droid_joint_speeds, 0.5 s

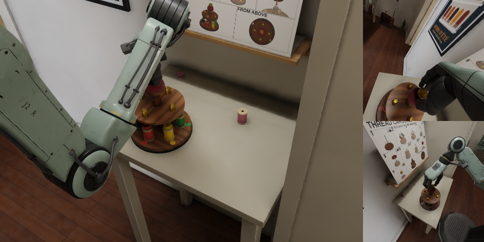R joints -12 6 118 32 -101 -48, 476 202 211, 1 0 -100, 30 96 0, 32, tips 20 31 149, 31 81 150, 8 82 150, -13 48 79. Torso joints 787. Camera 41 -454 800, 44 56 -70, 73 -67 -8

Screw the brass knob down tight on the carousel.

[0.03, 0.14, -0.19, 0.19, -0.23, -0.42, 0.82, 0.001, 0.011, -0.002, -0.002, -0.009, -0.001, 0.000, -0.004, 0.000, 0.000, 0.000, 0.000, 0.000]
